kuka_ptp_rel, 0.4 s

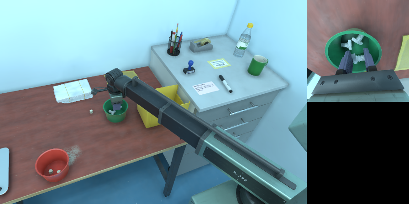R joints -25 165 176 0 -90 122, 720 318 821, 0 0 -100, 99 -12 0, 31. Torso joints 534. Base. Camera -54 516 1638, 63 -34 -70, -40 -91 8

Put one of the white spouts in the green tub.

GRIP(27.0)
SET_torso({t1 -31.7})
